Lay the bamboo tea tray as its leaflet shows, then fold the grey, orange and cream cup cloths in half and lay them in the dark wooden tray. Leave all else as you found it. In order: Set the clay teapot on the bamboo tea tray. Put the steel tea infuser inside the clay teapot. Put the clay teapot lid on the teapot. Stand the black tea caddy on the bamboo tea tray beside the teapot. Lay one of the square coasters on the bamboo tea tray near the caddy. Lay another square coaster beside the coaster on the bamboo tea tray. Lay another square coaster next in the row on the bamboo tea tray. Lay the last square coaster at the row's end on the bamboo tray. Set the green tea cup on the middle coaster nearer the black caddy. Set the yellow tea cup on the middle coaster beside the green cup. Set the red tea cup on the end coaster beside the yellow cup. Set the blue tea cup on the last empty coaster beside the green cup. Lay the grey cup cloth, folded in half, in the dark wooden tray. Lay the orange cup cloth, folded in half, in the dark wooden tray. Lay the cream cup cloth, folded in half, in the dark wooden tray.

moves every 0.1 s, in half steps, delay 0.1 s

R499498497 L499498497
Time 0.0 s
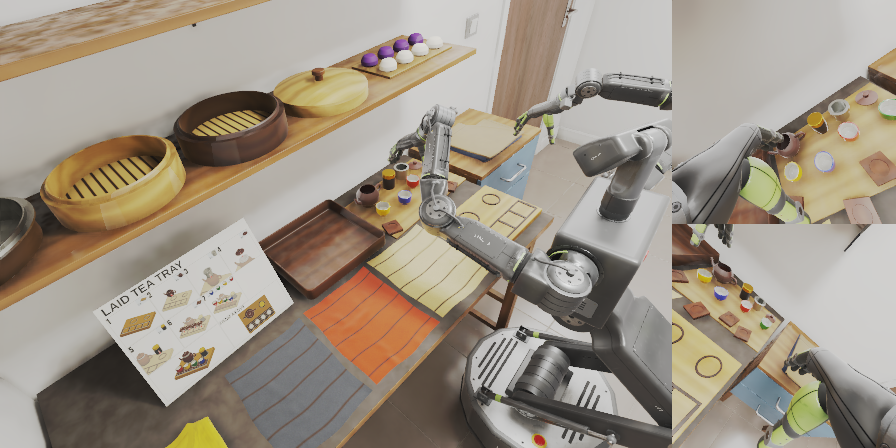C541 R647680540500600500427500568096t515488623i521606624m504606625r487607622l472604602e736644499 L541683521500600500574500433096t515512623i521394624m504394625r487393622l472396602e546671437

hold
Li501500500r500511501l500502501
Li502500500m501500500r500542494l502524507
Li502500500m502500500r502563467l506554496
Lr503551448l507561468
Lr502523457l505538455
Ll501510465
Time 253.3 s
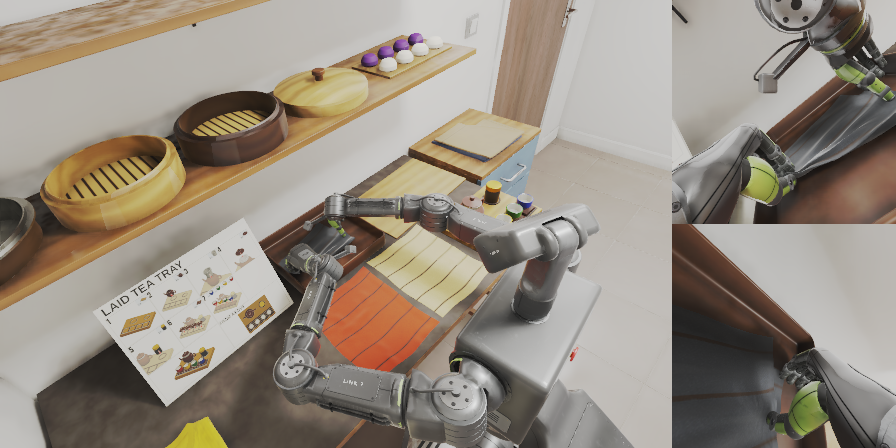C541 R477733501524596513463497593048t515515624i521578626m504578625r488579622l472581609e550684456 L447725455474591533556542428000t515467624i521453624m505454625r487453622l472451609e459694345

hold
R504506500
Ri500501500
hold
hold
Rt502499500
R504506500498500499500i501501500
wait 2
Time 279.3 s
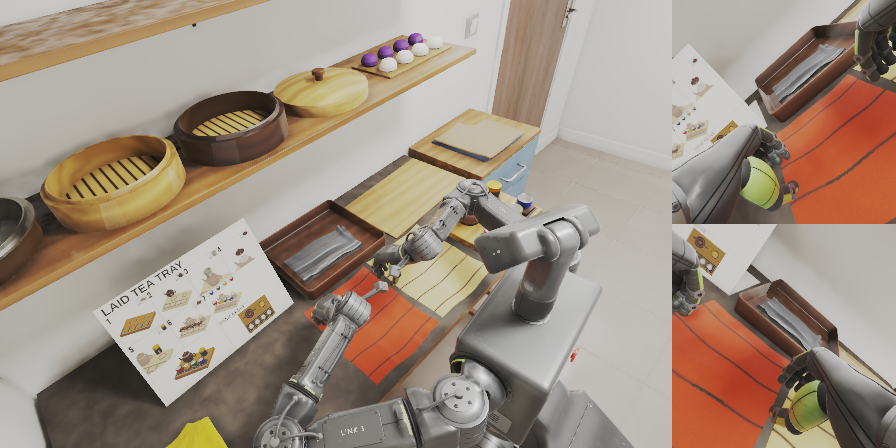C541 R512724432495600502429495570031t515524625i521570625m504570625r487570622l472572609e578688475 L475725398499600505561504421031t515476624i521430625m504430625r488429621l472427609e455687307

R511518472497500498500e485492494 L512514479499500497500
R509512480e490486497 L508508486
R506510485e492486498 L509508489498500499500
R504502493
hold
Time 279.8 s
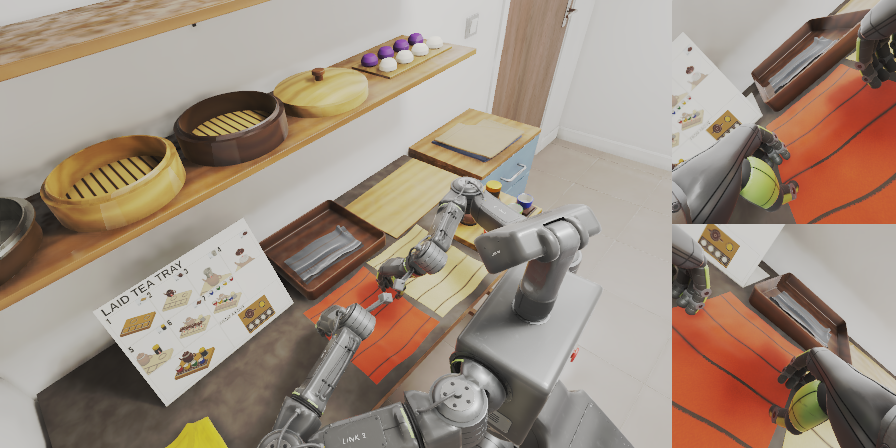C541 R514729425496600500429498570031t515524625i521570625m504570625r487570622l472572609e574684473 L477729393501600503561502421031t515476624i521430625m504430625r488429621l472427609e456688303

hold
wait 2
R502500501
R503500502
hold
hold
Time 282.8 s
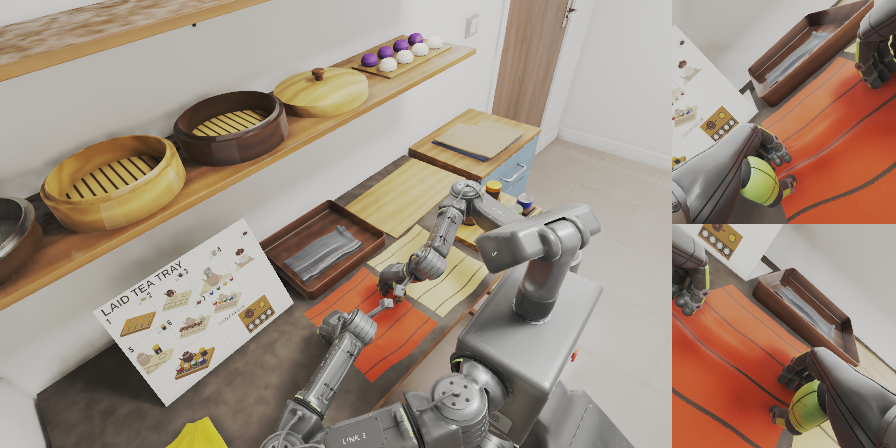C541 R514734425497600500429498570031t515524624i521570625m504570625r487570622l472572609e575688473 L477734393500600504561503421019t515469623i521436625m504433625r488439621l473437609e457691303

L503506499500500500500i500498500m500501501r500498500l500498500
Rt501501500 Lt500506501i500496500m500499500r500494500l500494500
Li500495500m500498500r500492500l500492500
Rm501500501 Lt500507501
Lt500508502m501497501
Lt500512502i500496501m501494501r500496500l500496500
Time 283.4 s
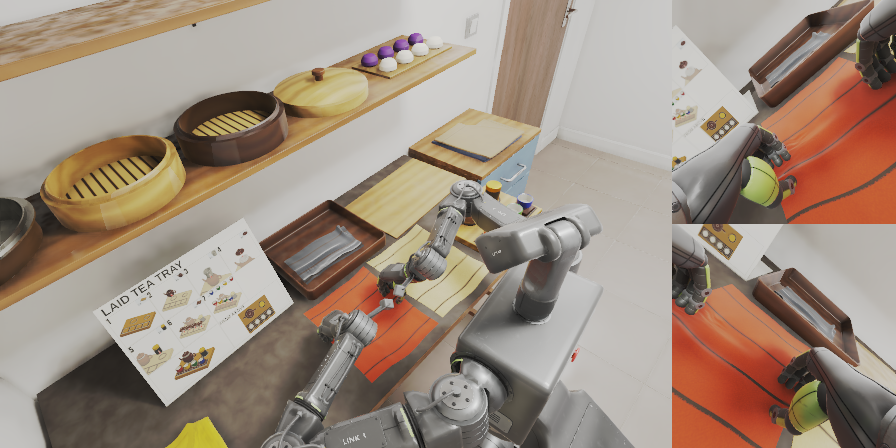C541 R514734425497600500429498570031t515524624i521570625m504570625r487570622l472572609e575688473 L477734393500600504561503421022t515469623i521432625m504433624r488432621l473430609e457691303

Lt500514502i500495501
Rm500501501 Lt500515501i500497500m500494501
L502508497t500515501
Lt500514501
Rm499501501 L504506498t500512502
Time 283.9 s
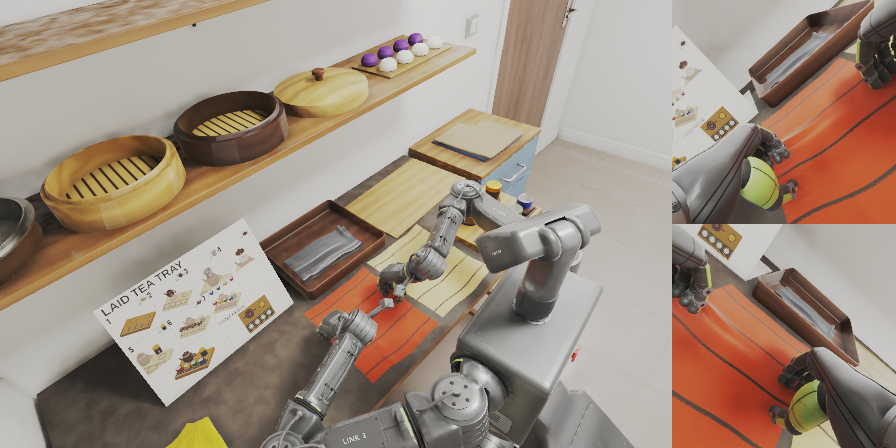C541 R514734425496600500429498570031t515523624i521570625m505570625r487570622l472572609e575688473 L477734393500600504561504421032t515475623i521428625m505428625r488428621l473426609e457691303

Lt500501501i500502500m499500500r500505500l500505500
Lt501492499i500505499m500502499
L502508497t501485497i500508499m500505499
Rt500501501 Lt501487497
R502506501m500501500 Lt501491498i500503500r500502500l500502500
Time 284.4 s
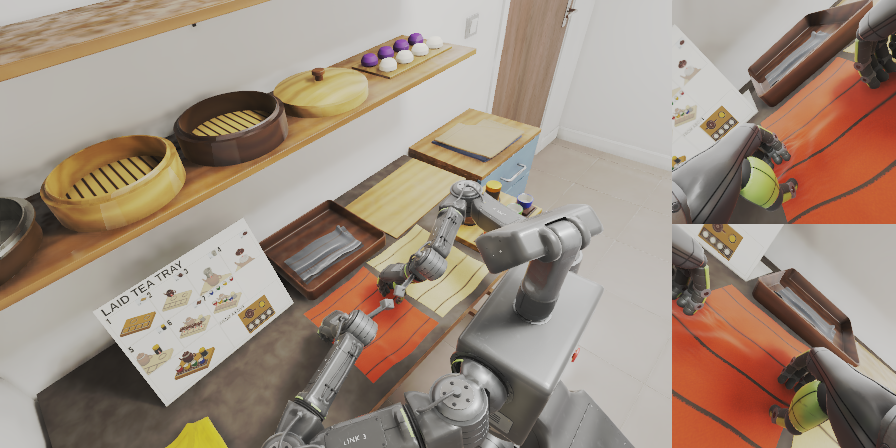C541 R514734425496600500429497570031t515524624i521570625m504570626r487570622l472572609e575688473 L478734392500600504561503421023t515470623i521434624m504430624r488433621l473431609e457691303

Lt500500501m500502500r500503500l500503500
Lt499505502i500499501m500501501r500503500l500503500
Rt501500499 Lr500503500l500503500
Rt500508499i500495500m500495500r500494500l500495500 Lt500502501i500499501m500502501
R502506501t500507500 Lt500495499i500503499m500503500r500502500l500502500
Rt500501500i500495500m500495500r500494500l500495500 L503506499500500500500t501490497i500505498m500505499
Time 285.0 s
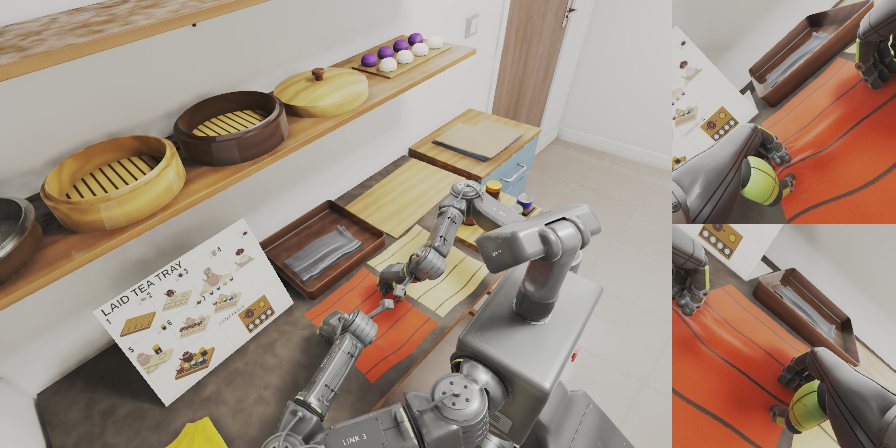C541 R514734425497600500429498570030t515524625i521569625m504570625r487569622l472571609e575688473 L477734393500600505561504421017t516466622i521436625m504433624r488437621l472435609e457691303

R502504501i500495500m500494500r500494500l500495500 Lt501490497i500506498m500505499r500502500l500502500
Ri500495500m500495500r500494500l500495500 L504504498500500500500
Ri500494500m500494500r500494500l500494500 L504504498m500504500
Ri500494500m500494500r500494500l500494500 L504504498500500500500t500498499i500502500r500501500l500501500
R503504499502500501500i500494500m500494500r500494500l500494500 Lr500501500l500501500
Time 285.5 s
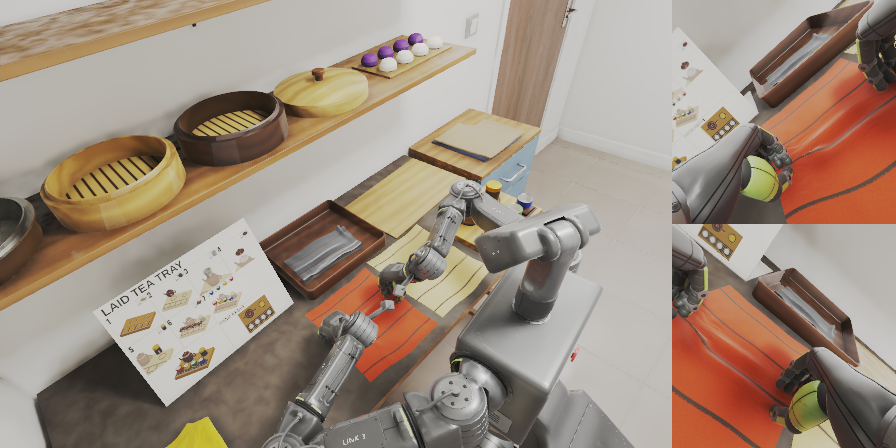C541 R514734425497600500429498570022t515524625i521560626m504562626r487559622l472562609e575688473 L477735393499600506561505421003t517457620i521442623m504437623r488439621l472437609e457691302

Ri500494500m500494500r500494500l500494500 L504506498500500500500t500497500i500502500m500503500r500502500l500502500
R504506500i500494500m500494500r500494499l501494500 Li500503500
Ri500494500m500494500r500494499l501494500
R503504499502500501500i500493499m500494500l500494500 Lt500496498i500504499m500503500r500502500l500502500
Rm500496500 Lt500495498m500503500l500502500
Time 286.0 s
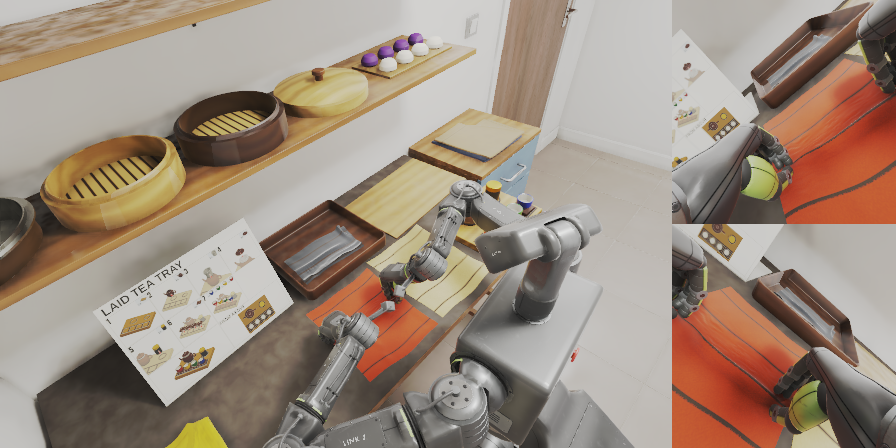C541 R514734425496600500429497570014t515524625i521552626m504554626r487549621l472553610e575688473 L477735393498600507561507421001t517456621i521442624m504439624r488441621l472439609e457692302

R503506499t501512498i500496498m501498498 Lm500503500r500502500
Rt501518496i499495498m501497498
Rt502523494i499493497m501496497 Li499505499
L504506498l500501500
R502502501i500493497m500497499
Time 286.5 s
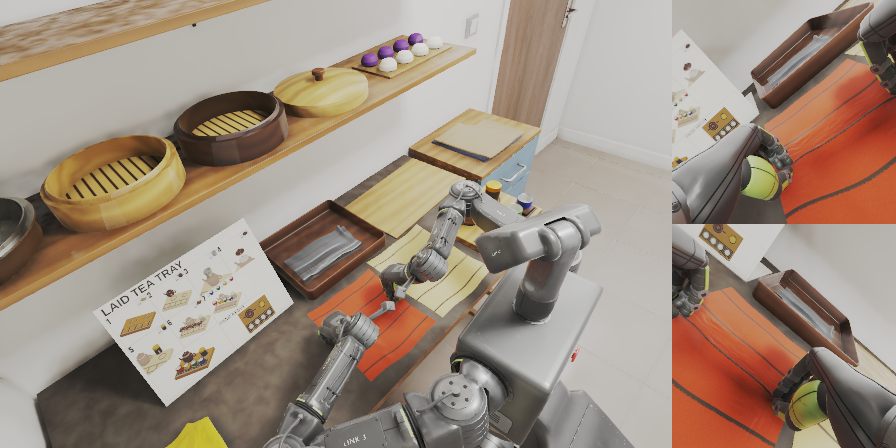C541 R514734425495600501429496570000t515533623i520546624m504550624r487547621l472549610e574688473 L477735393498600507561507421000t517456621i521443624m504440624r488443621l472441609e457692302

Rt502515495 L502506497t500494498m500503500r500501500
Ri499492497
R502502501t501515496m500497499
Rt501516495m500496499 Lt500493498i500506499r500501500l500501500
R502498501 L502502497i500506498
R503494502 L502498497m500503499
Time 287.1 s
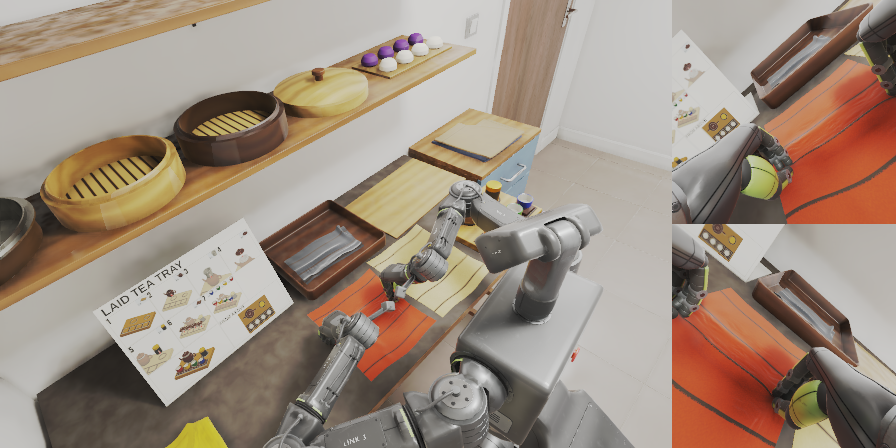C541 R514734425495600501429496570000t515534624i521546624m504548624r487547621l472549610e574688473 L477734393498600507561507421000t516456621i521443625m504442624r488445621l472442609e457691302

R502488501t502516495m500496498 L501492498t500492497i500507498m500503499r500501500l500501500
R502482501t502516495 L503484499
R503478499 L503476499m500502500r500501500
R503476499i498491496 L503474499i499508497r500501500l501501500
R503476499m500498500e497478501 L500474500m500502500
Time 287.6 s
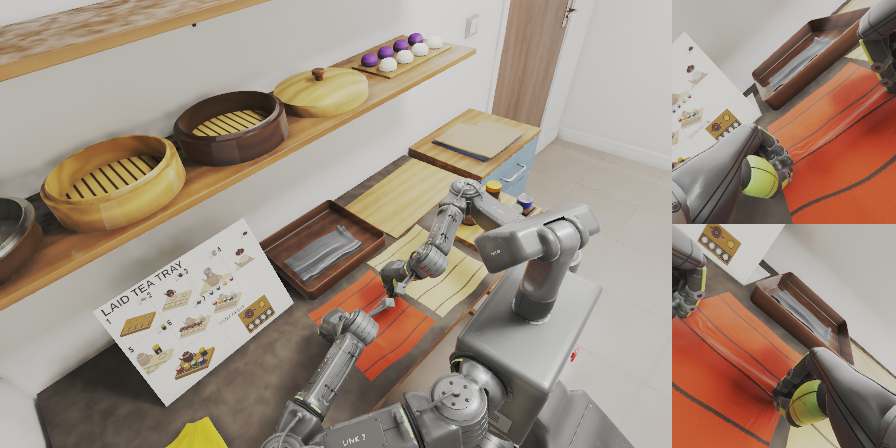C541 R514730425496600501429496570000t514538623i522547625m504545623r487547621l472549610e574686473 L478731393499600506561506421000t516456622i521443625m504444624r488446621l472444609e457690302

R503476499e502470501 L500474500t501492497r500501500l500501500
R502478501e499470497 L502478501l500501500
R502480501e501472498 L502480501
R502484501 L502484501
R503488499m501499499 L503488499
